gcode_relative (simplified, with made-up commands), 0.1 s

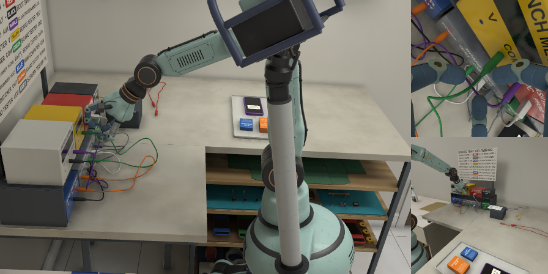R 495 114 1011, 58 17 -79, 62 -73 30, 32, tips 0 -24 133, 21 11 133, -21 12 133. Base. Camera -117 1117 1683, 24 -83 -51, -95 -31 6

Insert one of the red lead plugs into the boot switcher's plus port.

G91 G1 X-10.4 Y-14.2 Z5.7 A0.2 B0.6 C-1.7 S31.6
